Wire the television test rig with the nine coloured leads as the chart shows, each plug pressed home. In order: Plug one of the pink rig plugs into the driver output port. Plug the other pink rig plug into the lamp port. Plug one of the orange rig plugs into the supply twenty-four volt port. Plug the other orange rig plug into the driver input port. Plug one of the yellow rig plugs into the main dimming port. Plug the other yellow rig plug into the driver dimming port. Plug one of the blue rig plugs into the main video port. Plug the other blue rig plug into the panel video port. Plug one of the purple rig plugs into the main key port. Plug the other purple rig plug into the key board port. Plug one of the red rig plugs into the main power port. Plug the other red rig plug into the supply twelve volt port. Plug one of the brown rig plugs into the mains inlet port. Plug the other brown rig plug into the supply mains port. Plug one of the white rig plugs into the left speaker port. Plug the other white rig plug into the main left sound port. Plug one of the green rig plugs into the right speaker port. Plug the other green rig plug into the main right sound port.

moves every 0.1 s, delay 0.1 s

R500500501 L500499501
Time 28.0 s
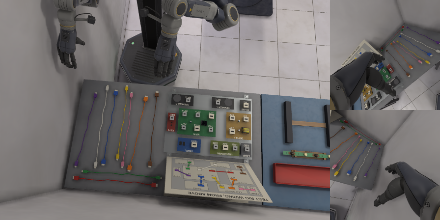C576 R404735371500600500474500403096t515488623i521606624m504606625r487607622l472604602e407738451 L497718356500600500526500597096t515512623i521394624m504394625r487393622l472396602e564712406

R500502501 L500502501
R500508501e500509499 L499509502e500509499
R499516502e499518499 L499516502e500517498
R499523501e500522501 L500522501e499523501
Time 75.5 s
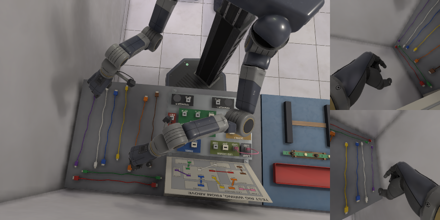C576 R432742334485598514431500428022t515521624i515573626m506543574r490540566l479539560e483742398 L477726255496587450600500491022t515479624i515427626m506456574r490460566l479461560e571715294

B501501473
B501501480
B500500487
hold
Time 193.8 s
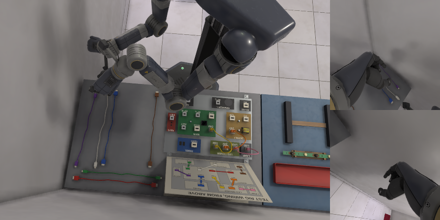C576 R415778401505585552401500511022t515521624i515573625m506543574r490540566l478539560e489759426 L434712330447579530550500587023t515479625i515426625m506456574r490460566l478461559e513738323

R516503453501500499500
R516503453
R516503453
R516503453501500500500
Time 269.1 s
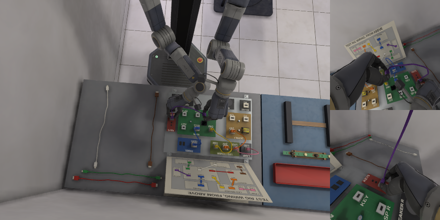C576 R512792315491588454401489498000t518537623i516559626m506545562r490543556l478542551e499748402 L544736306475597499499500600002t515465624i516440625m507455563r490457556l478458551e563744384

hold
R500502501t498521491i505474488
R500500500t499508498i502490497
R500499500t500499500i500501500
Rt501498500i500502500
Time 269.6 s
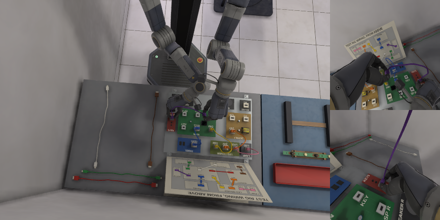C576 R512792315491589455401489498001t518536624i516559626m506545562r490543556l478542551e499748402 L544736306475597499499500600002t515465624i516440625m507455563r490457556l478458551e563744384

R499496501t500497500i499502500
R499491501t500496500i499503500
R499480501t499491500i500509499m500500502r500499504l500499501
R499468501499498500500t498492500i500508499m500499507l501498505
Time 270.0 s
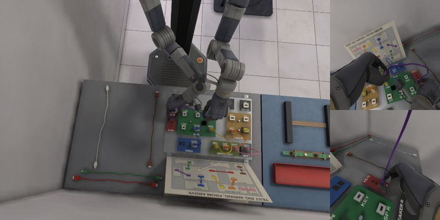C576 R512790315491589455401489498006t518533624i515562626m506545562r490543556l478542551e498748402 L544736305475597499499500600002t515465624i516440625m507455563r490457556l478458551e563744384

R499458501499495499500i500505499m500499505r500499503l501499504
R497454502499492498500m500499507r500498504l501499503
R490457504498489497500m500500505r500498504l500500502 L498500501499497501500
R480463508497487497500m500500505 L496501501498494502500t502491497i501508498
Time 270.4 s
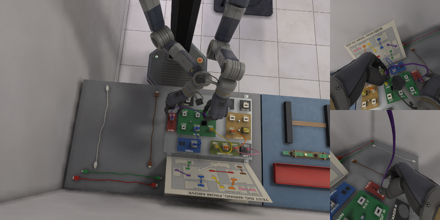C576 R512773315496588453401491491017t516525624i515570625m506544569r490541561l478540555e497749403 L544736305475597499499500600002t515465624i516440625m507455563r490457556l478458551e563744384

R468471512497486497500r500500502l500500502 L494503502497490503500
R458478516497486497500m500500502r500500502 L492504502496485503500
R454482518497486497500l501500502 L490505501496483504500
R453482518497487497500 L490505501495483504500
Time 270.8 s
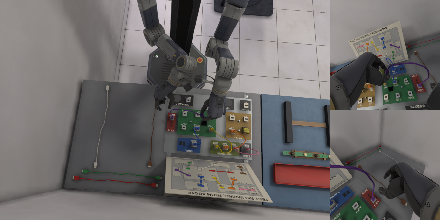C576 R499760319511586451405495470017t516525624i515570625m506544574r490540565l478539557e486756413 L542738305472596491483504599002t515464624i515440626m507455563r490457556l478458551e561747388

R453482517498487497500 L491505501495483504500
R454482517498486497500l500500501 L492505501495483504500
R455482517497487497500 L491506501495483504500
R458483516497488497500 L491506501496483504500
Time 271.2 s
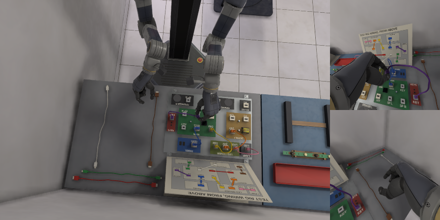C576 R479752326526584452413499451017t516525624i515570625m506544574r490540566l479540559e477760424 L538740305470592476458509590002t515464624i515440626m507455563r490457556l478458551e559750395

R468487513498490498500 L491505501496483504500
R479491508498493499500 L491505501495483504500
R490495504 L491506501495483504500
L491505501495483505500
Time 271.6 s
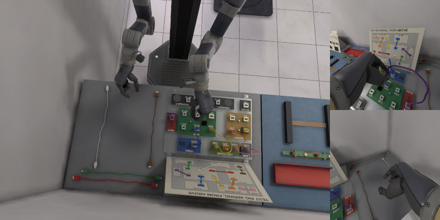C576 R464746331536581454421500438017t516525624i515570625m506544574r490540566l478539559e475760427 L534742304473589462435512575002t515464624i515440626m507455563r490457556l478458551e557751399

L491505500495483505500t501492498i502510497
L491505500496483504500
R501500501 L491506501496483504500
L491508501495483504500
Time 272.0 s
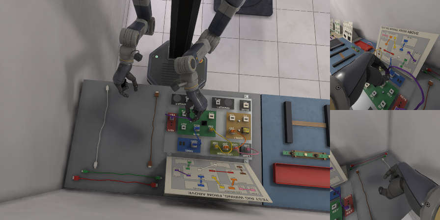C576 R463745332536581454421500438017t516525624i515570625m506544574r490540566l478539559e475760427 L530745303479584450417512555002t515465624i516440625m507455563r490457556l478458551e553750400

L492516501496483504500
L495527501496484504500
L498540501496485504500
L500549502496485504500
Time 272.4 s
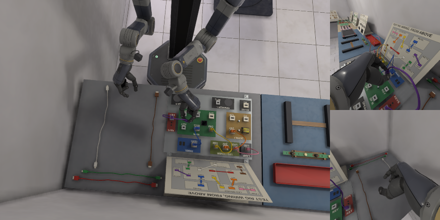C576 R463746332536581454421500438017t516525624i515570625m506544574r490540566l478539559e475760427 L526752303488579440405510531002t515465624i516440625m507455563r490457556l478458551e549748400

L500550502496486504500
L500547501497489503500
L500540501498493502500t501489497i501511497
L500534501t502487496i502513496
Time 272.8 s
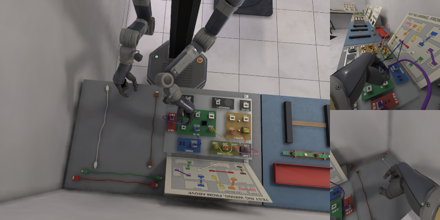C576 R463746332536581454421500438017t516525624i515570625m506544574r490540566l478539559e475760427 L526774303497575434401506511002t515465624i516440625m507455563r490457556l478458551e548748400

L501524501500499501500t502486495i502515494
L502515502t502484494i503517493
L501507502t502486495i502515494
Lt501492498i501508498r500499499l500500499
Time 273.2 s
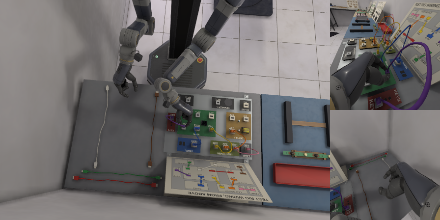C576 R463746332536581454421500438017t516525624i515570625m506544574r490540566l478539559e475760427 L526786303499574433400505507001t515464624i516441625m507455563r490457556l478458551e548748400

hold
Li501509497
hold
hold
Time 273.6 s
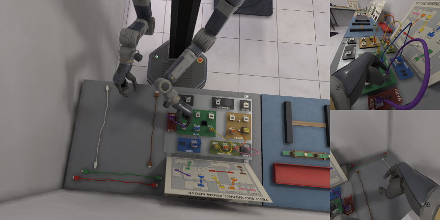C576 R463746332536581454421500438017t516525624i515570625m506544574r490540566l478539559e475760427 L526786303499574433400505508002t515465624i516440626m507455563r490456556l478458550e548748400

L501499500
R502500501
hold
L501499501
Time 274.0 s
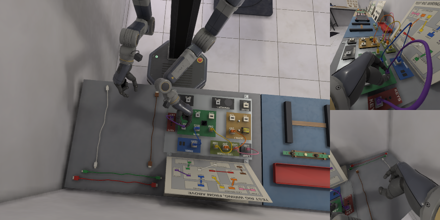C576 R464746332536581454421500438017t516525624i515570625m506544574r490540566l478539559e475760427 L526786303499574433400505508002t515465624i516441625m507455563r490456556l478458550e548748400

hold
hold
L503502501499500500500
L504505501498500499500
L503506501498500499500
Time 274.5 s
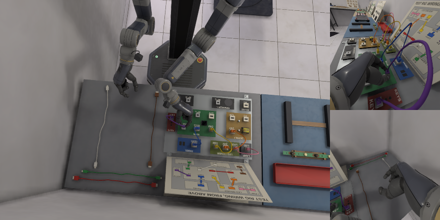C576 R464746332536581454421500438017t516525624i515570625m506544574r490540566l478539559e475760427 L527787303499574433400505508002t515465624i516441625m507455563r490456556l478458550e548748400

L501505501
L499503501
L498501501
L498501501
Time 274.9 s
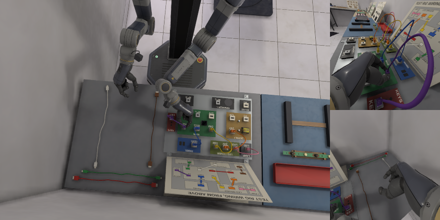C576 R464746332536581454421500438017t516525624i515570625m506544574r490540566l478539559e475760427 L527789303499573432400506507002t516465624i516441625m507455563r490456556l478458550e548748400

L498501501
L501502501t501489496i502510497
L504502501t501487495i502512496
Lt501485495i503514495
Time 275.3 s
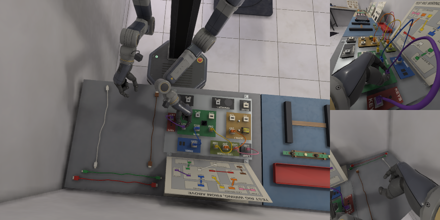C576 R464746332536581454421500438017t516525624i515570625m506544574r490540566l478539559e475760427 L526789303499573432400506507002t516465624i516441625m507455563r490456556l478458550e548748400

Lt500484494i502517494
L501501501t501482494i503518493
Lt501481493i503519492
hold
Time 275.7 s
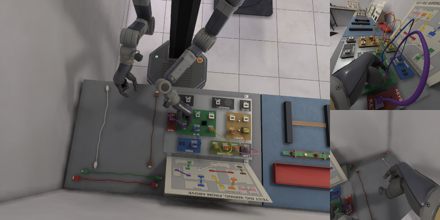C576 R464746332536581454421500438017t516525624i515570625m506544574r490540566l478539559e475760427 L527789303499573431400506508001t516464624i516441625m507455563r490456556l478458550e548748400

L501501500
hold
Lt501479492i503522491l500500501
L501501500505500499500t502472488i504528487
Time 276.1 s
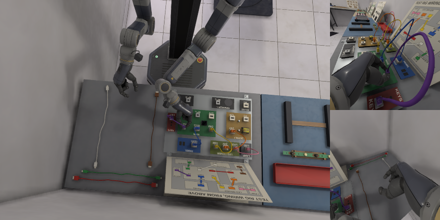C576 R464746332536581454421500438017t516525624i515570625m506544574r490540566l478539559e475760427 L527789303499573432400506508001t516464624i517441625m507455563r490456556l478458550e548748400

L501501500510500498500t502471487i504529486
L501502499512500498500t503471487
L501503499512500498500
L502503500513500498500
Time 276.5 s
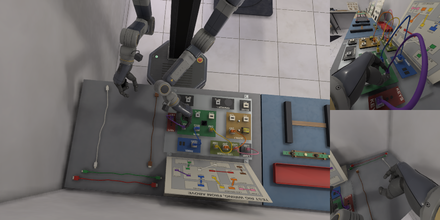C576 R464746332536581454421500438017t516525624i515570625m506544574r490540566l478539559e475760427 L526789302501580440401507509001t515464624i517441625m507455563r490456556l478458551e546745397

L502504501513500499500
L502505501509500499500
hold
hold
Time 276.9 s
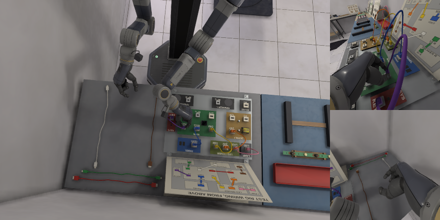C576 R464746332536581454421500438017t516525624i515570625m506544574r490540566l478539559e475760427 L526789302502588453401508510001t516464624i517441625m507455563r490456556l478458551e543741392

L502506503501498501500
L502507503501497502500
L502508503
L502509503502498501500
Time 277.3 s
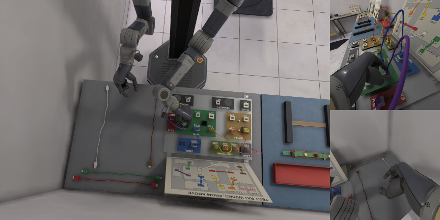C576 R464746332536581454421500438017t516525624i515570625m506544574r490540566l478539559e475760427 L526790302502588453401507508001t516464624i517441625m507455563r490456556l478458551e543740392

L502511503
L503512503
L503512503
L502507501
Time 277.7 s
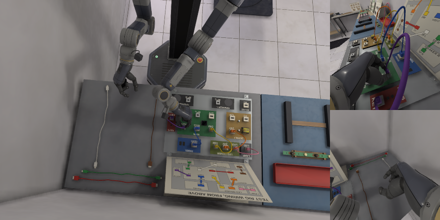C576 R464746332536581454421500438017t516525624i515570625m506544574r490540566l478539559e475760427 L526791302503589454400506506001t516464624i517441625m507455563r490456556l478458551e542740391

L502506502
hold
hold
hold
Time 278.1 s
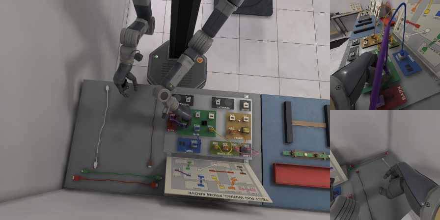C576 R464746332536581454421500438017t516525624i515570625m506544574r490540566l478539559e475760427 L527792302502589454400506506001t516464624i517441625m507455563r490456556l478458551e542740391

L502501500501501501500t503477490i503524489
L502497499t501491497i501509497
Lt500501500i499499500
L502497500t500502500i499498500
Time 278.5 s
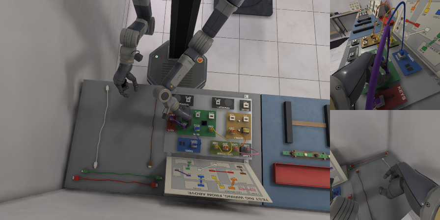C576 R464746332536581454421500438017t516525624i515570625m506544574r490540566l478539559e475760427 L527792302501589455400505507001t515464624i518441625m507455563r490456556l478458551e543740391

L502497500t501502500i500497500
L502497501t501503500i500496500
L501496501t500505500i499496500m500499503r500500503l500500502
L501497501t500504500i499498500m500501506r500502505l501502505
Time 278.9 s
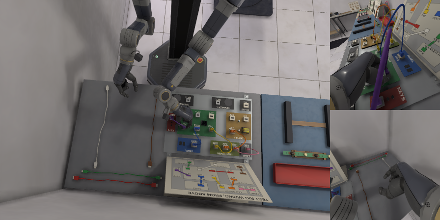C576 R464746332536581454421500438017t516525624i515570625m506544574r490540566l478539559e475760427 L527791302501589454400505507006t515468624i517437625m507455563r490456556l478458551e543740392

Lt500502500m500500506r500503507l501501503
L501499501i499500500m500502507r500501504l501502505
Lr500500502l501501504
Lm500501504r500500502
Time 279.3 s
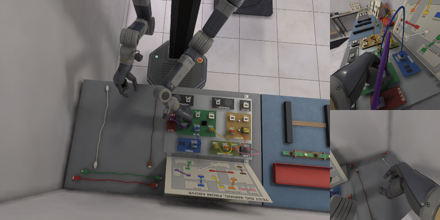C576 R464746332536581454421500438017t516525624i515570625m506544574r490540566l478539559e475760427 L527790302501589455400505507011t515471624i516435626m507456570r490459562l479460556e543740392

Lt500496500i500504500m499500503r500501503l500500502
Li500505500r500501503
Lt500496500i501506500m500500501
Lt500496500i501506500
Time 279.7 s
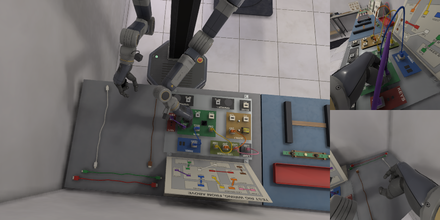C576 R464746332536581454421500438017t516525624i515570625m506544574r490540566l478539559e475760427 L527790302501589455400505507006t515468624i515438626m506457574r490459565l479461559e543740392

Lt500496500i501506500
Lt500498500i500504499
Lt500493498i501509497m500500498r500500498l500500499
Lt501488495i502513494m500500497r500500497l501500497
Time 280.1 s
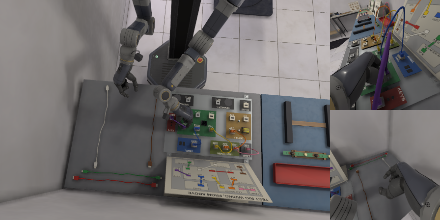C576 R464746332536581454421500438017t516525624i515570625m506544574r490540566l478539559e475760427 L527790302501589455400505507003t515467625i516441626m506457574r490460566l479461559e543740392

Lt501486495i502514495m500500497
Lt501484495i502515495m500500497r500500497l501499497
Lm500500497r500500497
Lm500500497l500500498
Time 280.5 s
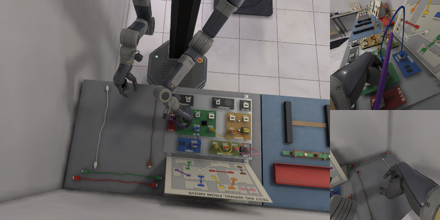C576 R464746331536581454421500438017t516525624i515570625m506544574r490540566l478539559e475760427 L527791302501589455400505507001t515466624i516442626m507456571r490460563l479461556e543740392

Li503515494m500500497r500500497l500500498
hold
Lt502485495m500500497r500499497l500499498
hold
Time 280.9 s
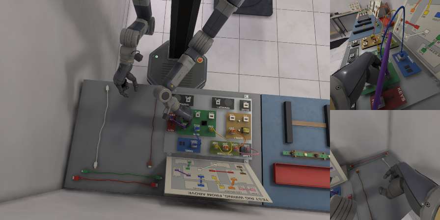C576 R464746332536581454421500438017t516525624i515570625m506544574r490540566l478539559e475760427 L527791302501589455400505507001t515466624i516442626m507456567r491460559l479460554e543740392

Lm500500497r499499498l500499498
Lt502482494i503518493m500499498r499499499
L501500501500500502500t503473488i504527487
L501501501500499503500t504470486i505530485m500499499r500499499
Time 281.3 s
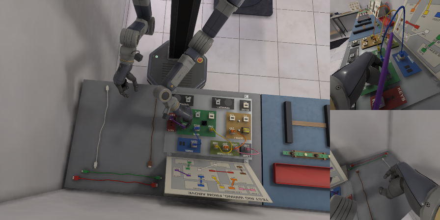C576 R464746332536581454421500438017t516525624i515570625m506544574r490540566l478539559e475760427 L527791302501589455400505507001t516466624i518443626m507456564r490458557l478459552e543740392

L502502501500498503500t504470486r500499499
L502503501500498504500m500500499l500499499
L502504501
L501505501
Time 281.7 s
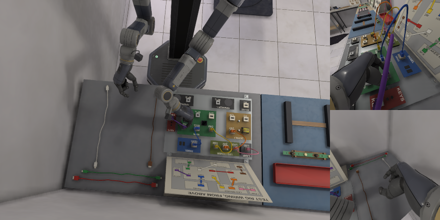C576 R464746332536581454421500438017t516525624i515570625m506544574r490540566l478539559e475760427 L527791302497589454400500505001t516464624i516442626m507455563r490457556l478458551e543741392

L501506502
L501507502
L501508501
L501509501
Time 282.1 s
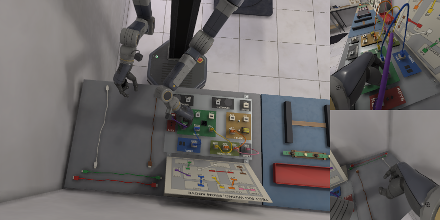C576 R464746332536581454421500438017t516525624i515570625m506544574r490540566l478539559e475760427 L527791302497589454400500505001t516464624i516442626m507455563r490457556l478458551e544741392

hold
hold
Rt499496500i500503500 L501504501t502478491i505524489
L501500501t500492498i501509498
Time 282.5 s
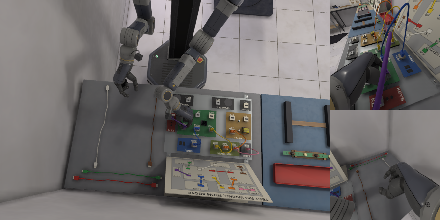C576 R464746332536581454421500438017t516524624i515570625m506544574r490540566l478539559e475760427 L527791302498589454400500505001t516464624i516442626m507455563r490457556l478458551e543741392

L501500501t500501500i500499500
L501499501t501502500i500498500
L501497501t501503499i500497499
L501491501t501503500i500496500
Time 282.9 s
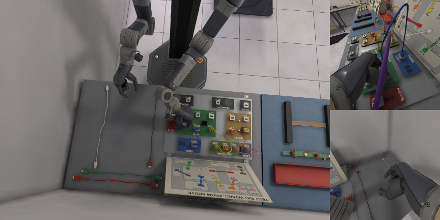C576 R464746331536581454421500438022t515521624i515573625m506544574r490540566l478539559e475760427 L527791302497589454400499505005t516467624i516440626m507455563r490457556l478458551e544741392

L501480501t499511500i499488499m500501505r500500503l500502503
L501469501500501500500t499511501i499488500m500501504r500501504l500501503
R501500499501498502500 L501460501501504499500i499492500m500501508r500502507l501502506
R502501497502496505500 L501454501503507497500i500497500m500500506r500501504l501501503
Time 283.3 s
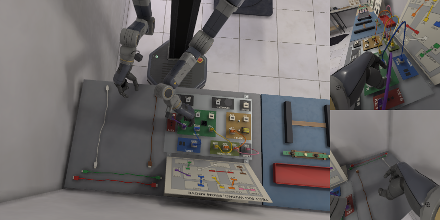C576 R464746331536581454422500438022t515521624i515573625m506544574r490540566l478539559e475760427 L527780302497589455400500506020t515477624i515428625m507456567r490458559l478459553e543741393

R503502493503493508500 L501451501504511496500m499500506r500499503l501502503
R503502490503490511500 L501450500504513496500m499500502r500500502l501501503
R503502489504489512500 L501450500504513496500m500500502r500500502e495493495
R503502489504489513500 L501452500504514496500l500500502
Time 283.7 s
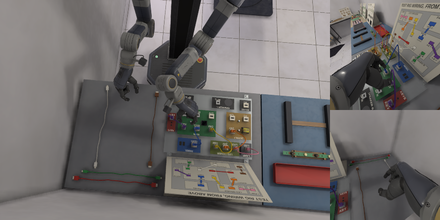C576 R464747328530588462430493429022t515521624i515573625m506544574r490540566l478539559e475759423 L527759302495592461403504523023t515480625i515427625m506457573r490459564l479461558e543740391

R503503489504488513500 L503462504504514496500r500501501
R503504489504488513500 L506473508505514495500r500501501
R504503489504489513500 L508486511505515495500
R504503489504489513500 L510496514505516495500r500500501
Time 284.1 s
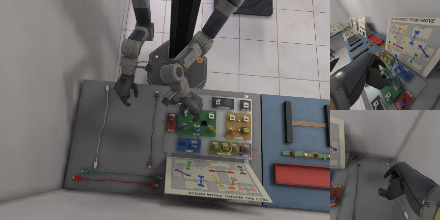C576 R465749323517595473447485417022t515521624i515573625m506544574r490540566l478539559e475758417 L528744304493595469411508544023t515480625i515427625m507457574r490460565l479461559e542739390

R504503489504489512500 L510500516505516495500
R504503489504489512500 L510501516505516495500
R504504489504489513500 L510502516505516496500
R504504489504488513500 L510502516505516496500
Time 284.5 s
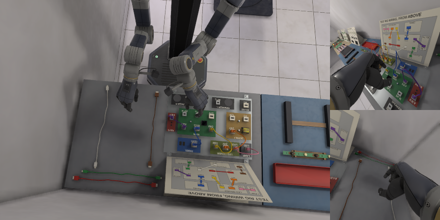C576 R466751318502598481465483408022t515521624i515573625m506544574r490540566l478539559e475757412 L533744311493597479425509566023t515480625i515427625m507457574r490460566l479461559e547744393

R503504490504488512500 L510501516505516495500
R504504490504489512500 L510501516505516495500
R504504489504489513500 L510501516506516495500
R504504489504488513500 L510501516506516495500
